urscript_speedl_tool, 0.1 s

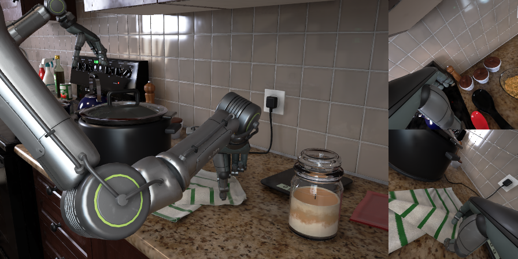R 71 368 795, 0 100 1, 0 -1 100, 24, tips 18 27 148, 18 85 149, 8 52 88, -12 48 79, -25 46 71. L -431 96 1428, 0 100 0, -74 0 -68, 114, tips 18 13 147, 25 -124 148, 5 -124 149, -15 -125 145, -33 -123 122. Camera 403, 0 26 97, 100 0 0

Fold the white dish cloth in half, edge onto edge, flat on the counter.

speedl(in_tool([-0.001, 0.001, 0.037, 0.00, 0.00, 0.00]), a=5) # right
rq_move(202) # right
set_thumb([0.000, 0.000, 0.000]) # right
set_index([0.000, 0.000, 0.000]) # right
set_middle([0.000, 0.000, 0.000]) # right
set_ring([0.000, 0.000, 0.000]) # right
set_little([0.000, 0.000, 0.000]) # right
speedl(in_tool([0.000, 0.000, 0.000, 0.00, 0.00, 0.00]), a=5) # left
rq_move(0) # left
set_thumb([0.000, 0.000, 0.000]) # left
set_index([0.000, 0.000, 0.000]) # left
set_middle([0.000, 0.000, 0.000]) # left
set_ring([0.000, 0.000, 0.000]) # left
set_little([0.000, 0.000, 0.000]) # left
